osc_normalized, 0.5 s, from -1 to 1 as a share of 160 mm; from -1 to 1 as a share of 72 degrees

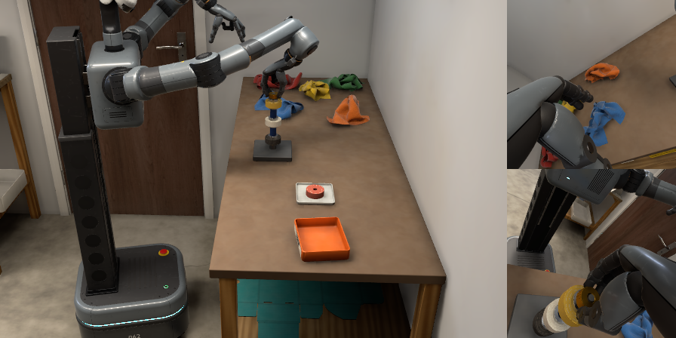R 583 -166 235, 1 2 -100, -75 66 1, 24, tips 18 27 123, 25 68 124, 6 67 124, -14 42 56. L 461 130 351, 0 0 -100, -100 0 0, 96, tips 17 13 122, 29 -106 123, 6 -107 125, -13 -40 67. Camera 189 -1934 934, 16 86 -48, 98 -18 0

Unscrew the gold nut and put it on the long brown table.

[0.003, 0.003, 0.007, 0.001, -0.002, 0.082, 0.81, 0.000, 0.000, 0.000, 0.000, 0.000, 0.000, 0.000, 0.000, 0.000, 0.000, 0.000, 0.000, 0.000, 0.001, 0.000, 0.000, 0.000, 0.000, -1.00, 0.000, 0.000, 0.000, 0.000, 0.000, 0.000, 0.000, 0.000, 0.000, 0.000, 0.000, 0.000]
